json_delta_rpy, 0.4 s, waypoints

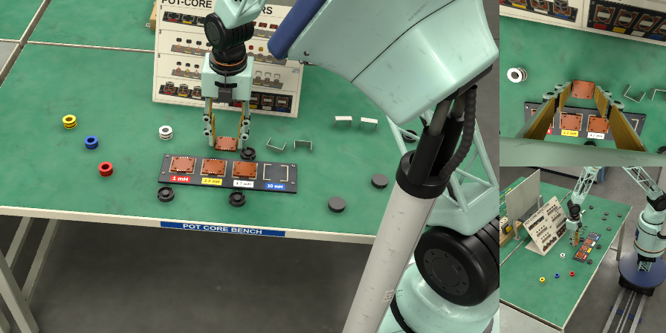R 665 256 30, 0 0 -100, -37 -93 0, 63. Base. Camera -373 542 1065, 65 -22 -73, -28 -96 5

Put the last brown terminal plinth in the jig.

{"arm": {"position": {"x": -0.1, "y": 0.0, "z": 0.4}, "rotation": {"roll": 0.0, "pitch": -0.1, "yaw": 0.0}, "grip": 0.23}, "base": {"forward": -0.1, "left": -0.1, "turn_left": 0.0}}
